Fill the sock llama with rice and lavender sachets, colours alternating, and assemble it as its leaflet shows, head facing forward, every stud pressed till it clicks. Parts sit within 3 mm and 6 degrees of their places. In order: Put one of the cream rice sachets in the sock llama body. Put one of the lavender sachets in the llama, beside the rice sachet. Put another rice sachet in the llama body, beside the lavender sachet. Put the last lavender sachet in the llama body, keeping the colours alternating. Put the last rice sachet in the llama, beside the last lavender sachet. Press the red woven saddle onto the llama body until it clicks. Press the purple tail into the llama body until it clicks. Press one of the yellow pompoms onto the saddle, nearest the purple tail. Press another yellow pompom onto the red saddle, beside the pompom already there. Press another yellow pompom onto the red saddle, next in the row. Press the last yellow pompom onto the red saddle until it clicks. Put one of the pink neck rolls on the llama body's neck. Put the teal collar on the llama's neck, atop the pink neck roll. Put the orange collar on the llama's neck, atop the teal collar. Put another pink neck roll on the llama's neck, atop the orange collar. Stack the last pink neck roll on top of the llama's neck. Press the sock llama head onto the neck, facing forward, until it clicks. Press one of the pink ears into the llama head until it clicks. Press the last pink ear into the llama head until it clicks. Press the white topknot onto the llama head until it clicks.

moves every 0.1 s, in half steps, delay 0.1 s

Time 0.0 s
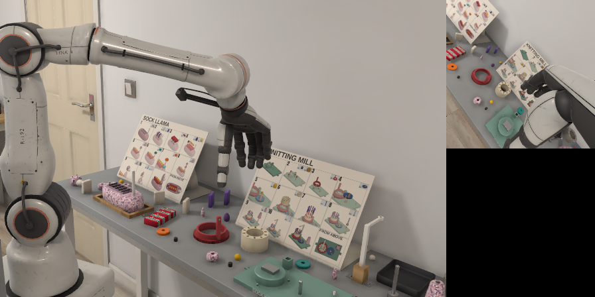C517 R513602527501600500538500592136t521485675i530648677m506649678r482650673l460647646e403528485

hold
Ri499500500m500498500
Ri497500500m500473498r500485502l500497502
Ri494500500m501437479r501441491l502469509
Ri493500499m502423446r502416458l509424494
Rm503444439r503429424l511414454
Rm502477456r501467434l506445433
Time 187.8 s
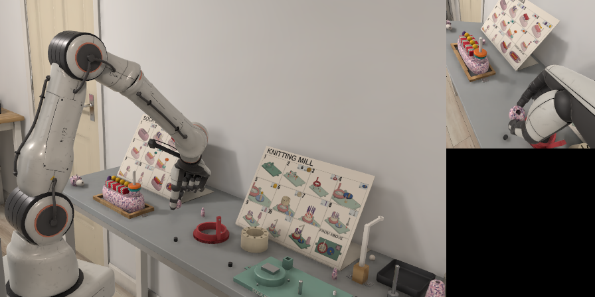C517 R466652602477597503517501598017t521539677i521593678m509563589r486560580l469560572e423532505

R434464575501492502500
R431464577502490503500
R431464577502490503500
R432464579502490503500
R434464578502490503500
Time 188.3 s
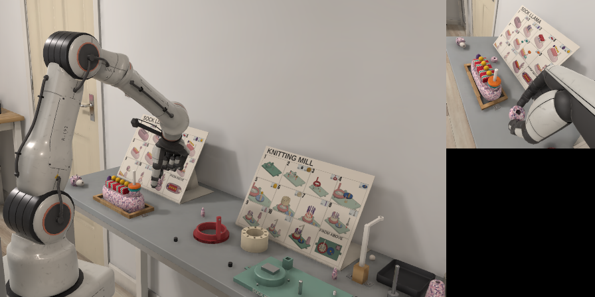C517 R447643624475597501508501600017t521539677i521593678m509563589r486560580l469560572e420533511

R434466578502492503500
R434468578502492503500
R434472575502490503500
R439482571504490502500
R459508548503492500500
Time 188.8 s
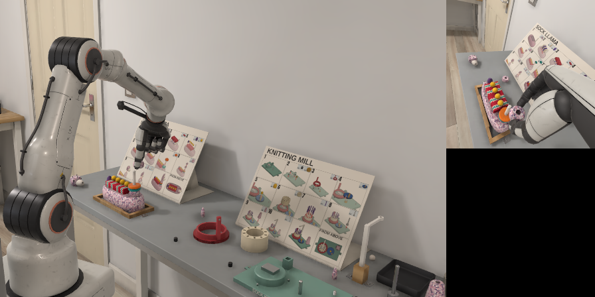C517 R429635645474597498499502600017t521539677i521593678m509563589r486560580l469560572e418537523

R482532519503494500500
R497526502
hold
hold
hold
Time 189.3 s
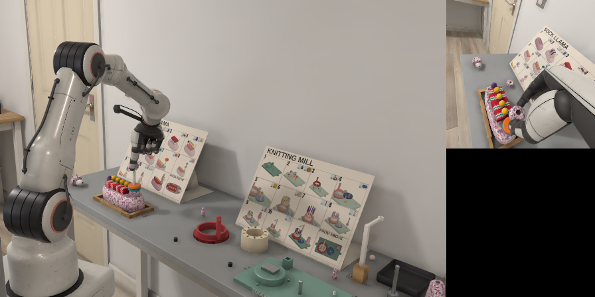C517 R426640648474597498496501600017t521539677i521593678m509563589r486560580l469560572e419539526

hold
hold
R503498498
hold
hold
Rt500511497m500501500r500501499
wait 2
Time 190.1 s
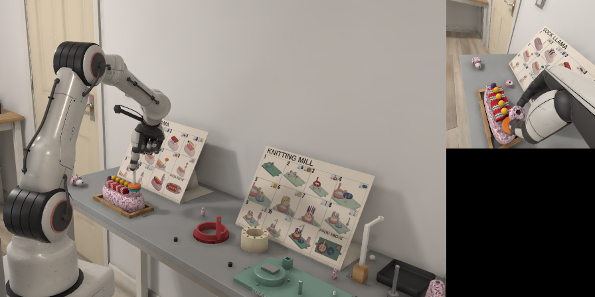C517 R427640648474596499496500600018t521539677i521593678m510564589r486560579l469560572e419539526

R502506496
R502516496
R502522496
R500524497
R500530497
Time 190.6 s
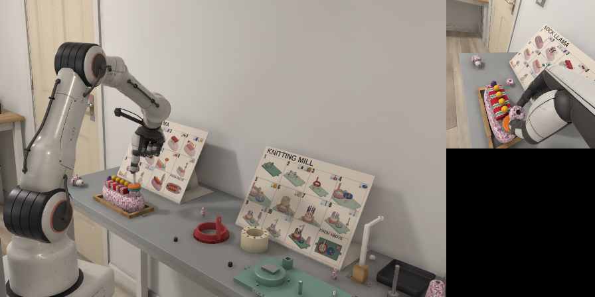C517 R427644648474596498496501600018t521539676i521593678m510564589r486561579l469560572e419540528

R500536497
R500536497500500500500
R500534497
R500528497
R499516498
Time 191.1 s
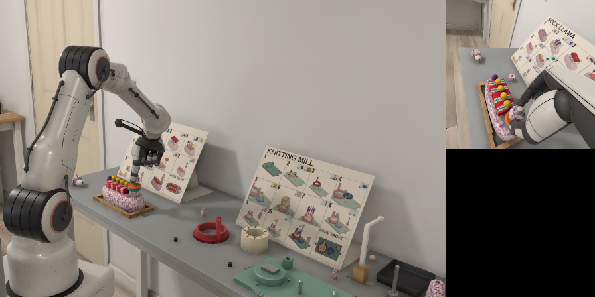C517 R427654648474596498496501600018t521539676i521593678m510564589r486561579l469560572e421543532

R500506497
R500500497
hold
hold
Rt500508498i502492498
Rt500503500i501497500
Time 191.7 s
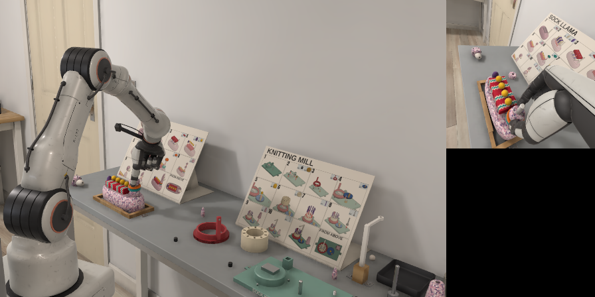C517 R427655648474596498496501600018t521539676i521593678m510564589r486561579l469560572e421543532

Rt500499500i500501500
Rt500499500i499501500
Rt500498500i499502500
Rt500498500i500502500
Rt500495500i500506500m500499502r500499502l500499502
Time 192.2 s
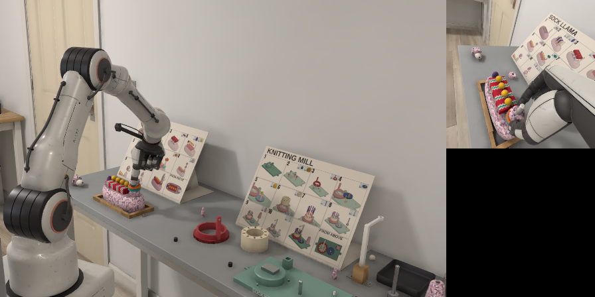C517 R427655648474596498496501600022t521536677i521595678m510564589r486561579l469560572e421543532

Rm500501505r500496504
Rt501496500m500497511r500497509l501497507
Rm499497511r500499506l502496506
Rm499498509r500500504l501498507
Rm500500503r500500503l501499505
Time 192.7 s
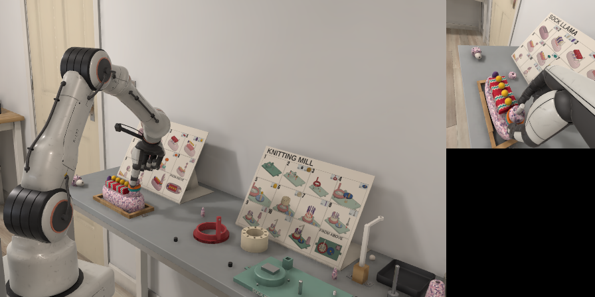C517 R427655648474596498496501600028t521532677i521601678m509561602r486558588l470555580e421543532

Rm500501503l500501504
Rm500501503r500500503l501500503
Rr500500503
Rr500500503
hold
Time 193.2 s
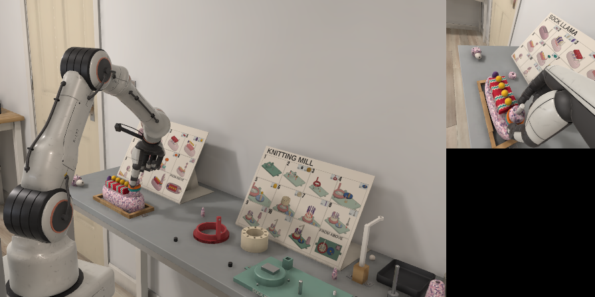C517 R427655648474596498496501600029t521532677i521601678m509562605r486557593l470555585e421543532

R500494497t500498500i500502500
R500470497t500492500i500508500r500500501
R496444501500500497500
R478440515501504492500
R457458529500508487500
R442496549499512486500
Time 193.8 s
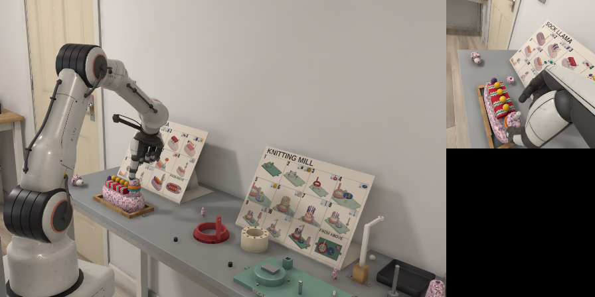C517 R424645650477597499499500600040t521524677i521609678m509562605r486557594l470555585e417540528

R438530567500512484500
R452540584501502489500
R467528597502490493500
R481520605503486495500
R482520603503484495500
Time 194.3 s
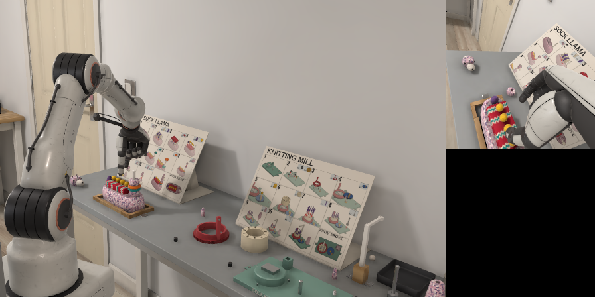C517 R412652673487599498500502600041t521524677i521609678m509562605r486557594l470555585e413554547

R486522592505484496500
R488526586505486496500
R489542573504488499500
R491568556
R496582537504498499500
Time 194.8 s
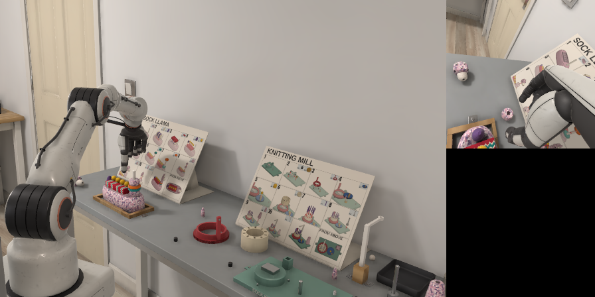C517 R408661696491600497487502599041t521524677i521609678m509562605r486557594l470555585e413581566

R500572516
R502546503
R503520498
hold
hold
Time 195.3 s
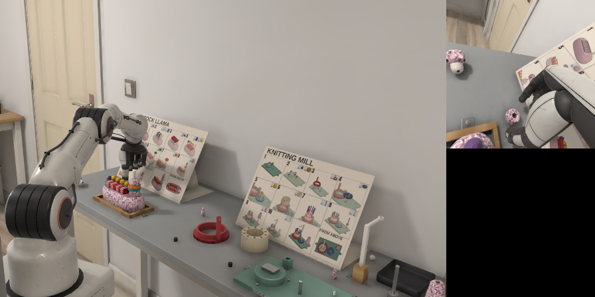C517 R408674700491600498486501599041t521524677i521609678m509562605r486557594l470555585e413587568

hold
hold
R502514499t500508500i500494500
R502526499
R502530499i500494500
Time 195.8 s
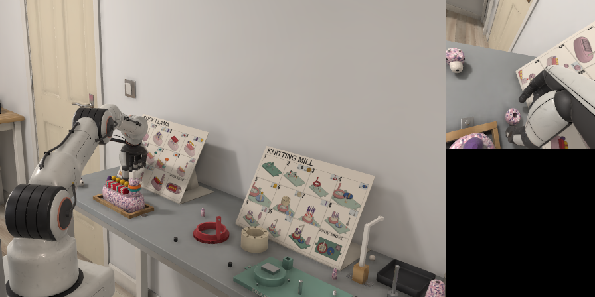C517 R408678700492600498486501599033t521529677i521605678m509562605r486557594l470555585e413589569

R502522499t500505500i500494500
R502514496t500504500i500494500
Rt500504500i500494500
Rt500504500i500494500
Rt500504500i500494500
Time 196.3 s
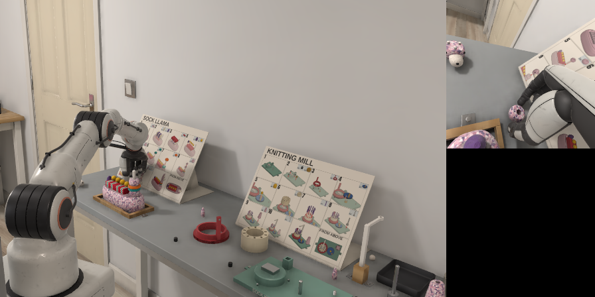C517 R408681700492600499486500599023t521536677i522597678m509562605r486557594l470555585e413590569

Rt500504500i500493500
Rt500505500i500493500
Rt500502499i500496499
Rt500506499i500494498m500500498r500500498l500500498
Rt501510498i501490497m500499495r500500496l500500496
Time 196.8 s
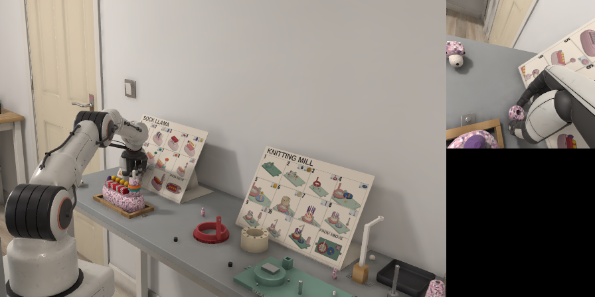C517 R408681700492600499486500599019t521537677i522593679m509562605r486557593l470555584e413590569

Rt501511497i501490497r500500496l501500496
R500492497t501512497i502489497m500500495r500500496l501501496
R502470496m500500495r500500496l501501496
R504446489r500500496
R514430469500504497500m500500496r500501496l500501497
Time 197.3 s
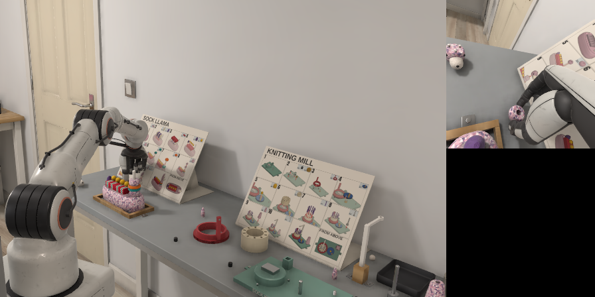C517 R408675699491600499486500599017t521538677i522592678m509562597r486557586l470556578e413586568

R521430445499506493500m500500496r500501496l500501497
R525424432500506490500
R526424426500506490500m500500496r499501496l500501497
R526426426498506491500
R526428423497504492500m500501497r499502498l500501498
